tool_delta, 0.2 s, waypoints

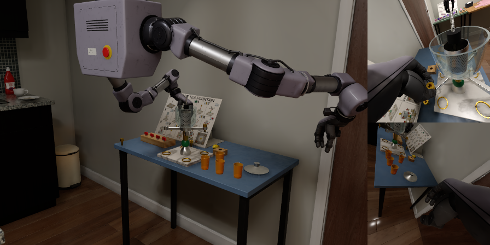R 509 344 1060, -5 100 2, -6 -3 100, 34, tips 14 22 125, 23 70 125, 5 71 125, -11 40 66, -27 38 60. L 11 377 1621, -3 97 -23, -98 2 21, 14, tips 16 -31 125, 22 -60 126, 5 -60 125, -12 -43 55, -28 -40 51. Base. Camera 562, 0 24 97, 100 -1 0

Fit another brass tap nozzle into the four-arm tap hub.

R500500500500500500501t500500500i500500500m500500500r500501499l500500500 L499500506500500500486t502487496i499509497m500503499r500501501l500500501 B500500500
